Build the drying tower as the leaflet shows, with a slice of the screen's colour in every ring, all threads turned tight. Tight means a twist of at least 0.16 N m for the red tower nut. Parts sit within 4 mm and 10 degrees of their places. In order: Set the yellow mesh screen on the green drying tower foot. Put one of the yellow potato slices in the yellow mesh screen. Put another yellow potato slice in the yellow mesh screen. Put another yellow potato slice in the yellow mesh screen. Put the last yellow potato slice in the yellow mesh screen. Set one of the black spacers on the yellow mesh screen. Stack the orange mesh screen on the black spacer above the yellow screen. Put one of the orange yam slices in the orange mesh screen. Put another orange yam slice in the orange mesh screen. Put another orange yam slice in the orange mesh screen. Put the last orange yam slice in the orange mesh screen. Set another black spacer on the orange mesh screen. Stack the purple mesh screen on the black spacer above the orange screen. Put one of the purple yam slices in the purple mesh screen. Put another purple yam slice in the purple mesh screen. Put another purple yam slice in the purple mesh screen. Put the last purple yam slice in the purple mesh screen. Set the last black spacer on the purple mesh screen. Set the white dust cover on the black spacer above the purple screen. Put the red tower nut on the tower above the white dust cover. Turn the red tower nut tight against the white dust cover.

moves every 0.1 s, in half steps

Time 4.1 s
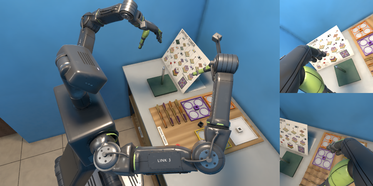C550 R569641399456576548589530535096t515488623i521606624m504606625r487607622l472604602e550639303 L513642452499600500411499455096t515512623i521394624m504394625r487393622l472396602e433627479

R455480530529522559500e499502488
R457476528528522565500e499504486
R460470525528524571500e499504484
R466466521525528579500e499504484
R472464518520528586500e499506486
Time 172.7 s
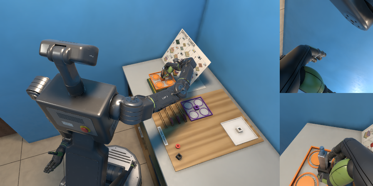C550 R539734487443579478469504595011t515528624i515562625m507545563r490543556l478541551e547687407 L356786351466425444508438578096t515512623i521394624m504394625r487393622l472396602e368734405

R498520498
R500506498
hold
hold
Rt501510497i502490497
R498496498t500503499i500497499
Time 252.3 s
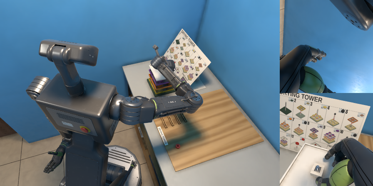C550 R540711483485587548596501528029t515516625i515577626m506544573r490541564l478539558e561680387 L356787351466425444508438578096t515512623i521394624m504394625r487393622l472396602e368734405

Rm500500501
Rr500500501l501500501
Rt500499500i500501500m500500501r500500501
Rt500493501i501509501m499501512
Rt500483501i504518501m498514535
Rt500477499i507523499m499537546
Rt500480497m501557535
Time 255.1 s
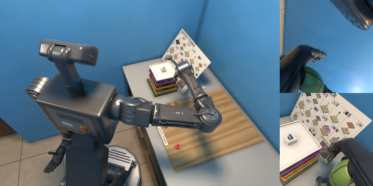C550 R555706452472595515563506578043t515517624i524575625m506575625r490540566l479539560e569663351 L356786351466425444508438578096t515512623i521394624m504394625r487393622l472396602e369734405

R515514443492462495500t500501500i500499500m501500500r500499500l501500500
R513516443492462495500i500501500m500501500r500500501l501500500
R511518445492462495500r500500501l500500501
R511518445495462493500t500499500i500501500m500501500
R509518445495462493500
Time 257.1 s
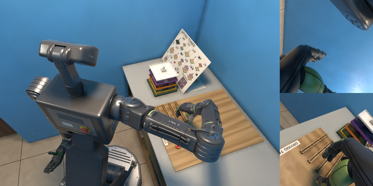C550 R560730393498600496435502576043t515518624i524576625m506576625r490540566l478539560e556647317 L356786351466425444508438578096t515512623i521394624m504394625r487393622l472396602e368734405

R491526447504462500500
R489530443504462500500
R484538428504470498500
R477546416504480496500
R473548417502488498500
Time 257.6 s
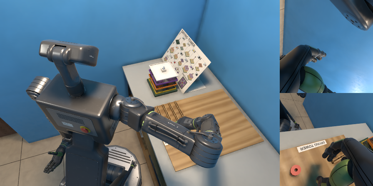C550 R556740374500600500417500556043t515518624i524576625m506576625r490540566l478539560e553647312 L356786351466425444508438578096t515512623i521394624m504394625r487393622l472396602e368734405

R474544427502494498500
R479534448
R485524471
R493512489
hold
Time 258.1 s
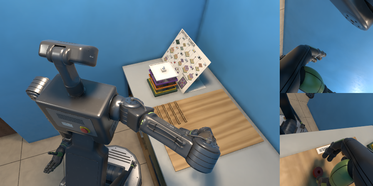C550 R552748364500600500416500554043t515518624i524576625m506576625r490540566l478539560e549646308 L356786351466425444508438578096t515512623i521394624m504394625r487393622l472396602e368734405

hold
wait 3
R499498506
hold
hold
hold
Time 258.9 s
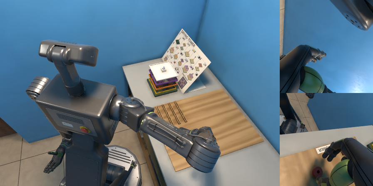C550 R552748364500600500416500554043t515518624i524576625m506576625r490540566l478539560e549646309 L356787351466425444508438578096t515512623i521394624m504394625r487393622l472396602e368734405

R502516504t500505500i500496500m500495500
R506534505
R506538505t500505500i500496500m500495500
R502532504t500505500i500496500m500495500
R500520502t500504500i500496500m500495500
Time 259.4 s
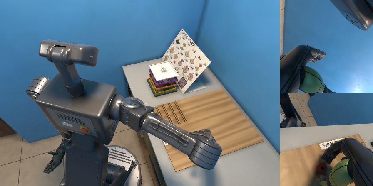C550 R554755365500600500416500554031t515523625i524571625m506569625r490540566l478539560e553650312 L356786351466425444508438578096t515512623i521394624m504394625r487393622l472396602e368734405

R498508502t500504500i500496500m500495500
R498502502t500505500i500496500m500495500
Rt500505500i500496500m500495500
R498498502t500506500i500496500m500495500
R500494502t500501499i500496500m500500499
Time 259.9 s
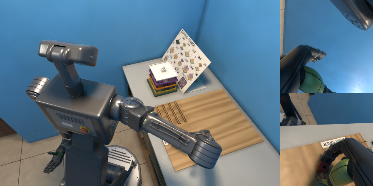C550 R553756365500600500416500554022t515527625i524564625m506563626r490540566l478539560e554651313 L356787351466425444508438578096t515512623i521394624m504394625r487393622l472396602e368734405

R500486502i500496500m500501499
R498476502t500507499i500499500m500496499
R498470502t501513498i499498499m500494499r500500498l501500498
R498472502t501514497m500493498r500500497l501500497
R498482502t501512497i499496498r500500497
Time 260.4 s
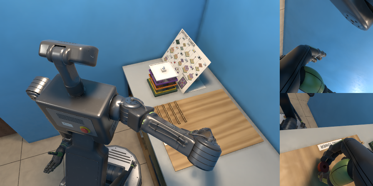C550 R553751365500600500416500554021t515528625i524564625m507564626r490540564l479539558e551648310 L356787351466425444508438578096t515512623i521394624m504394625r487393622l472396602e368734405

Rr500500497l501500497
R500498502r500500497
Rr500500497l500500498
R499496506r500500497l500500498
R502486522
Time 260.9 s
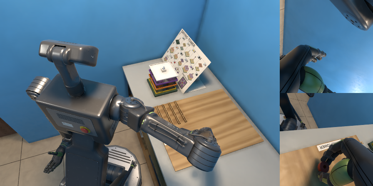C550 R554750365500600500416500554020t515528625i524564625m507564626r490540560l479539555e551648310 L356786351466425444508438578096t515512623i521394624m504394625r487393622l472396602e368734405

R508472543500496500500r500501497l500501498
R512464569498492500500
R514462590498488500500
R513462600500482500500m499492497r500501499l500501499
R511460603500478500500
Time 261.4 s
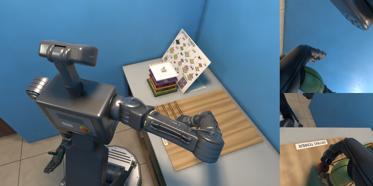C550 R557741383500600500411500546020t515528625i524564625m507564626r490541557l478541552e558650319 L356786351466425444508438578096t515512623i521394624m504394625r487393622l472396602e368734405

R507460603500476498500
R503460603500474498500r499501499l500501499
R499458600498474500500
R497458602498476500500
R495458602500480500500
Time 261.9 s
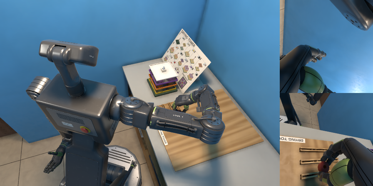C550 R558731411500600499403500525020t515528625i524564625m506563626r490542556l478542551e567659340 L356786351466425444508438578096t515512623i521394624m504394625r487393622l472396602e368734405

R493458602500482498500
R489458599500484498500e510514595
R485458599500486500500e503508601
R483456599502490500500e497502600
R481458599502492500500
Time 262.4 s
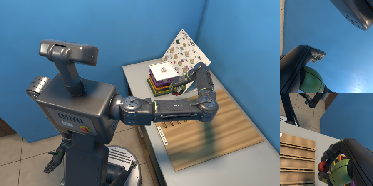C550 R555720438500600499401500511020t515528625i524564625m506563626r489542556l478542551e569663367 L356786351466425444508438578096t515512623i521394624m504394625r487393622l472396602e369734405

R479456597
R475456596500498498500
R471456596500498498500
R469458596500496500500
R467458595502496500500
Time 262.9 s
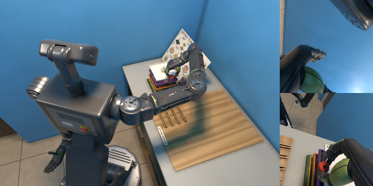C550 R549710462500600499400500508020t515528625i524564625m506563626r489542556l478542551e561662394 L356786351466425444508438578096t515512623i521394624m504394625r487393622l472396602e369734405

R464460593502496498500
R464466585t500513497m500491496r500501500
R465476573t500514496i499495499m500490495
R473490552t500513497i499496499m500491496
R483502531502498500500t500511497i500497500m499492497
